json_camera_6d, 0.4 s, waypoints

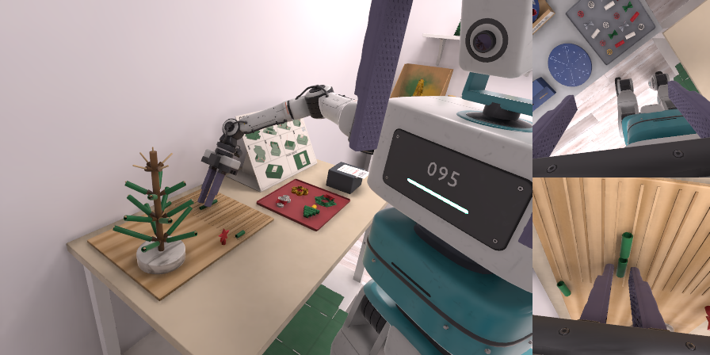R -204 79 1058, -37 93 1, 78 32 -53, 22. L 114 -6 215, -8 90 43, -42 -42 80, 128. Base. Camera 581, 8 -90 -43
{"right": {"position": [-0.204, 0.079, 1.058], "rotation": [0.497, 0.191, 0.846, 0.784, 0.319, -0.533], "gripper": 0.022}, "left": {"position": [0.114, -0.006, 0.215], "rotation": [-0.906, 0.119, -0.407, -0.417, -0.425, 0.804], "gripper": 0.128}, "base": [0.000, 0.000, 0.000]}

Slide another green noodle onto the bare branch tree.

{"right": {"position": [-0.205, 0.085, 1.061], "rotation": [0.498, 0.192, 0.846, 0.783, 0.321, -0.533], "gripper": 0.000}, "left": {"position": [0.114, -0.006, 0.215], "rotation": [-0.906, 0.119, -0.407, -0.417, -0.425, 0.804], "gripper": 0.128}, "base": [0.000, 0.000, 0.000]}
